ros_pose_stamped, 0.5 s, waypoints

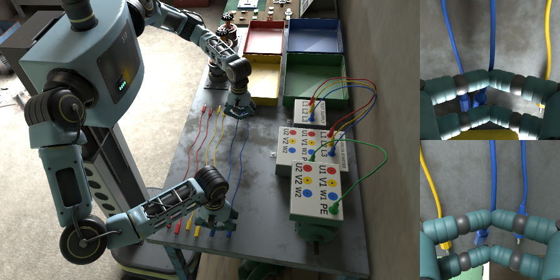R 393 -232 21, 0 0 -100, 100 0 0, 0, tips 19 -5 110, 19 8 110, -19 6 106, -19 -6 106. L 393 224 21, 0 0 -100, -100 2 0, 0, tips 19 5 110, 19 -7 110, -19 -6 106, -19 6 106. Base. Camera 539 -645 894, -20 63 -75, 97 20 -9
right_pose: {position: {x: 0.3935, y: -0.2319, z: 0.0213}, orientation: {x: -0.708, y: -0.706, z: 0.002, w: 0.000}}
right_gripper: {position: 0.0000}
right_thumb: {thumb_x: 0.0186, thumb_y: -0.0047, thumb_z: 0.1097}
right_index: {index_x: 0.0186, index_y: 0.0076, index_z: 0.1101}
right_middle: {middle_x: -0.0186, middle_y: 0.0062, middle_z: 0.1058}
right_ring: {ring_x: -0.0186, ring_y: -0.0058, ring_z: 0.1056}
left_pose: {position: {x: 0.3928, y: 0.2240, z: 0.0214}, orientation: {x: 0.700, y: -0.715, z: 0.000, w: 0.000}}
left_gripper: {position: 0.0000}
left_thumb: {thumb_x: 0.0186, thumb_y: 0.0050, thumb_z: 0.1100}
left_index: {index_x: 0.0186, index_y: -0.0071, index_z: 0.1099}
left_middle: {middle_x: -0.0186, middle_y: -0.0059, middle_z: 0.1060}
left_ring: {ring_x: -0.0186, ring_y: 0.0059, ring_z: 0.1058}
base: {forward: 0.0000, left: 0.0000, turn_left: 0.000}

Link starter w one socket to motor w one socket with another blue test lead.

right_pose: {position: {x: 0.3930, y: -0.2318, z: 0.0253}, orientation: {x: -0.708, y: -0.706, z: 0.002, w: 0.000}}
right_gripper: {position: 0.0213}
right_thumb: {thumb_x: 0.0186, thumb_y: -0.0199, thumb_z: 0.1089}
right_index: {index_x: 0.0186, index_y: 0.0190, index_z: 0.1091}
right_middle: {middle_x: -0.0186, middle_y: 0.0175, middle_z: 0.1089}
right_ring: {ring_x: -0.0186, ring_y: -0.0180, ring_z: 0.1087}
left_pose: {position: {x: 0.3929, y: 0.2244, z: 0.0250}, orientation: {x: 0.700, y: -0.715, z: 0.000, w: 0.000}}
left_gripper: {position: 0.0211}
left_thumb: {thumb_x: 0.0186, thumb_y: 0.0193, thumb_z: 0.1088}
left_index: {index_x: 0.0186, index_y: -0.0194, index_z: 0.1088}
left_middle: {middle_x: -0.0186, middle_y: -0.0174, middle_z: 0.1090}
left_ring: {ring_x: -0.0186, ring_y: 0.0181, ring_z: 0.1089}
base: {forward: -0.0001, left: 0.0000, turn_left: 0.000}
